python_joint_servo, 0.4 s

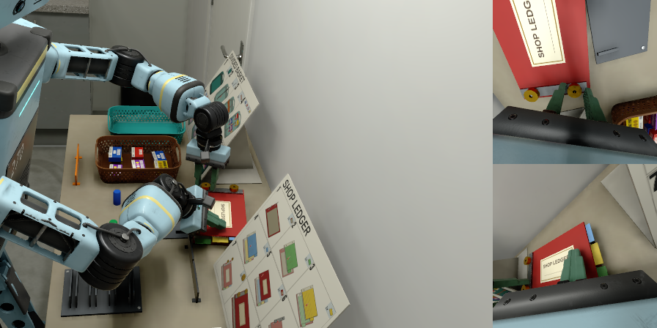R joints 70 5 -90 83 11 -60 -71, 535 106 49, 72 31 -62, -1 -89 -47, 0. L joints 80 46 -82 88 76 -82 -69, 499 287 54, 0 -1 -100, -93 36 -1, 34. Torso joints 504. Base. Camera 417 -1147 965, 11 86 -50, 99 -7 11
right.servo_j([1.223, 0.093, -1.570, 1.448, 0.187, -1.042, -1.241])
right.gripper.move(0.000)
left.servo_j([1.398, 0.801, -1.437, 1.537, 1.327, -1.428, -1.204])
left.gripper.move(0.034)
torso.move(0.504)
base.move(0.000, 0.000, 0.000)

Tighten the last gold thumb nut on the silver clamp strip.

right.servo_j([1.225, 0.093, -1.571, 1.446, 0.194, -1.046, -1.245])
left.servo_j([1.364, 0.801, -1.377, 1.543, 1.299, -1.458, -0.248])
torso.move(0.503)
